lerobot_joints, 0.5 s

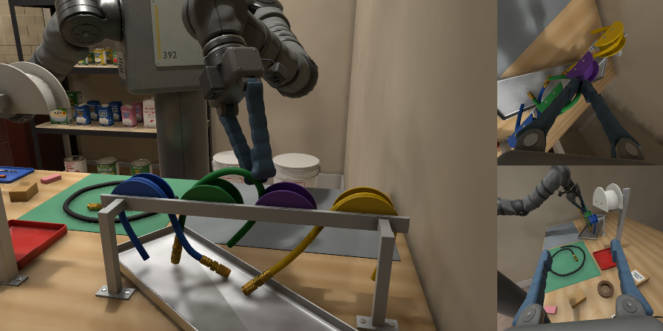R joints -45 26 73 126 -81 95 -89, 259 -441 1060, 73 64 -22, 66 -75 1, 124. L joints 66 -10 -52 67 56 -115 5, 700 -99 1009, 59 0 -81, 81 9 58, 7. Camera 1157 -329 1191, -86 40 -32, 43 90 0
{"right_j1.pos": -44.5, "right_j2.pos": 25.6, "right_j3.pos": 72.6, "right_j4.pos": 125.9, "right_j5.pos": -80.8, "right_j6.pos": 94.9, "right_j7.pos": -88.8, "right_grip.pos": 100, "left_j1.pos": 66.3, "left_j2.pos": -9.7, "left_j3.pos": -51.6, "left_j4.pos": 67.2, "left_j5.pos": 56.0, "left_j6.pos": -115.2, "left_j7.pos": 4.7, "left_grip.pos": 5}

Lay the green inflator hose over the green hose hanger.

{"right_j1.pos": -44.5, "right_j2.pos": 25.6, "right_j3.pos": 72.6, "right_j4.pos": 126.0, "right_j5.pos": -80.8, "right_j6.pos": 94.9, "right_j7.pos": -88.8, "right_grip.pos": 100, "left_j1.pos": 66.1, "left_j2.pos": -10.2, "left_j3.pos": -51.7, "left_j4.pos": 67.4, "left_j5.pos": 55.9, "left_j6.pos": -115.7, "left_j7.pos": 5.5, "left_grip.pos": 15}
